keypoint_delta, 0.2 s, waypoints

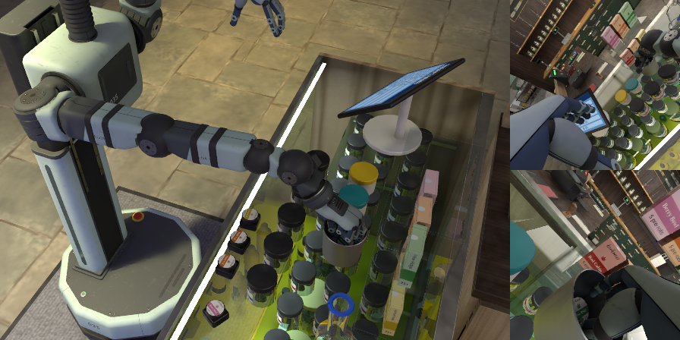R 186 919 695, 13 99 -6, 88 -14 -45, 23, tips 13 14 105, 13 62 106, 5 38 53, -8 37 46. L -2 627 1023, 0 100 0, -93 0 38, 81, tips 13 10 103, 18 -89 104, 3 -89 105, -11 -90 102. Camera 975, 0 72 69, 100 0 0

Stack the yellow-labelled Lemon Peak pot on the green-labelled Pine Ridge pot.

R499497500504498498496500502t500500500i500501500m500499505r500499504 L500500500499500500499500500
